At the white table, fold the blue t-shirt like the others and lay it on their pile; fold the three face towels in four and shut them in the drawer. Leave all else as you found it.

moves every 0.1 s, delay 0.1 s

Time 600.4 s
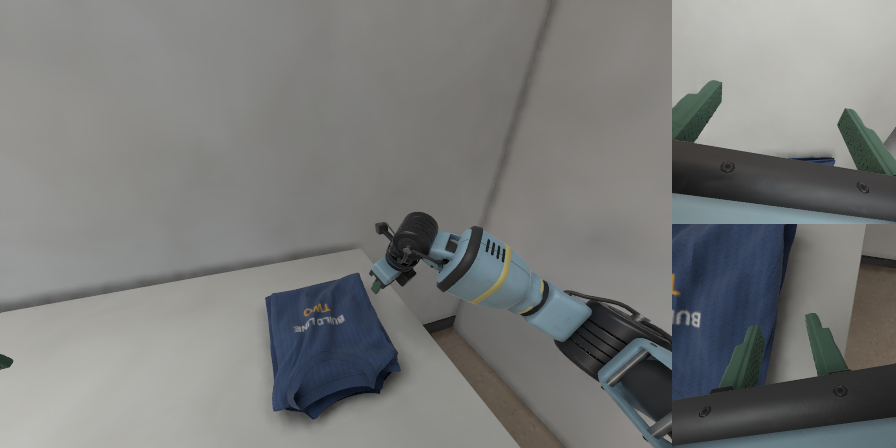C526 R529605370486590541581487557037e600577306 L392583283492597524470475592110e362559208 E483526

R484509516500509505500
R487510514500507504500
R488510514500507504495
R487510515500508504500
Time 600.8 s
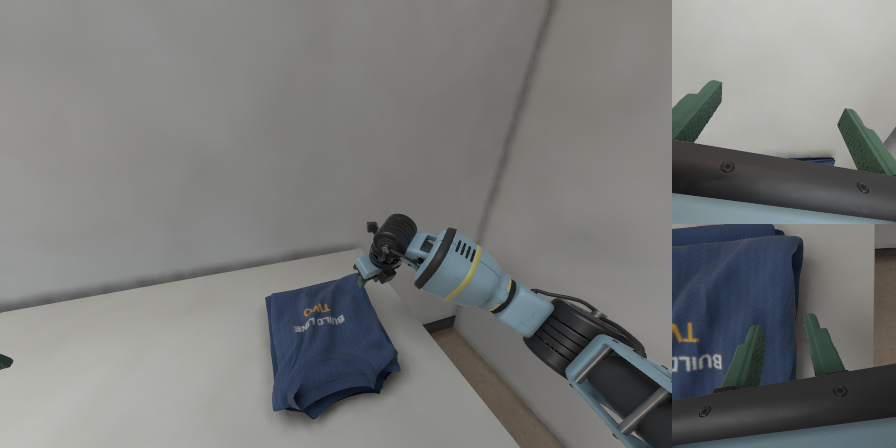C526 R522609377485590542589493545032e590579309 L392583283492597524470475592110e362559208 E483526

R487510514500508504500
R487510514500508504500
R488510514500507504500
R491509512501504503500
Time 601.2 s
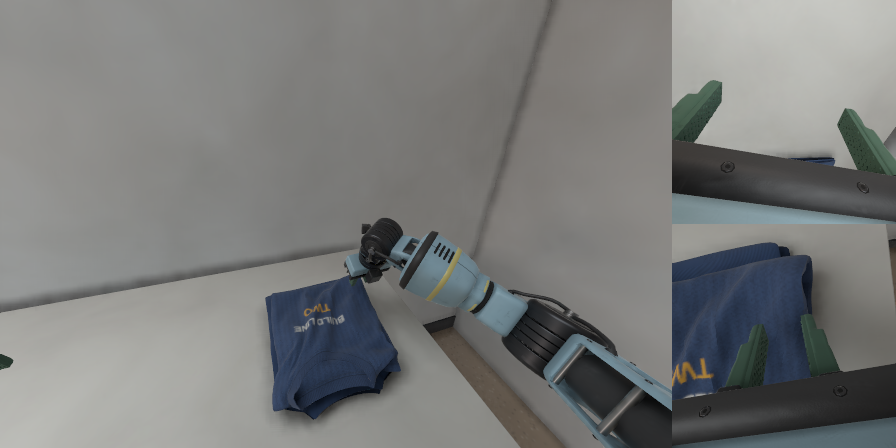C526 R516613383485589543594499535032e583581310 L392583283492597524470475592110e362559208 E483526

R495509509501502501497
R498509508
R497509507
R497508508
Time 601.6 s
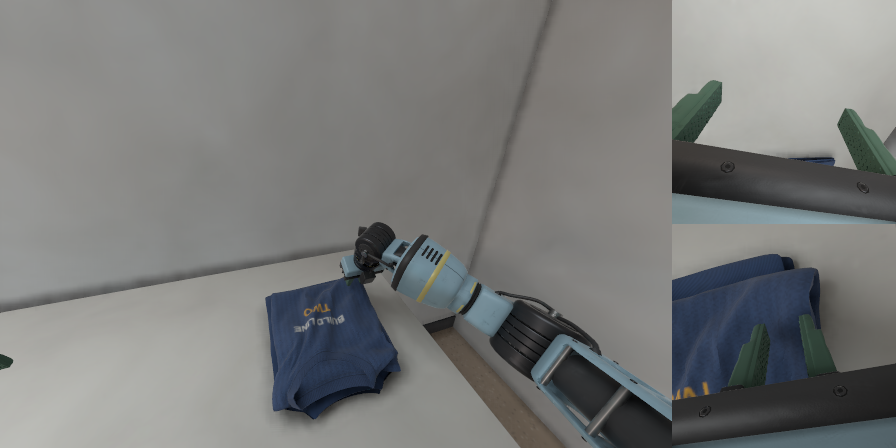C526 R514617387485588545595500532029e578582311 L392583283492597524470475592110e362559208 E483526

R498509508
R498508508
R497509507
R497509508
